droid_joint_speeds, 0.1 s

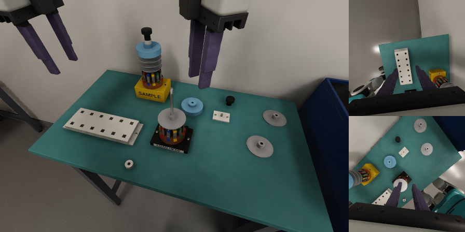R joints 112 13 -86 79 110 -102 132, 452 -24 252, 0 0 -100, -88 -47 0, 35. L joints 114 47 -97 74 103 -104 -74, 523 340 228, 0 0 -100, 98 -19 0, 60. Torso joints 346. Base. Head 5 49. Camera 148 6 462, 66 5 -75, 8 -100 0

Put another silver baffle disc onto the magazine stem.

[-0.13, 0.81, -0.26, 0.80, -0.10, 0.29, -0.12, 0.70, 0.00, 0.01, 0.00, 0.02, 0.00, 0.00, 0.02, 0.53, 0.004, 0.000, 0.000, 0.00, 0.00, 0.00]
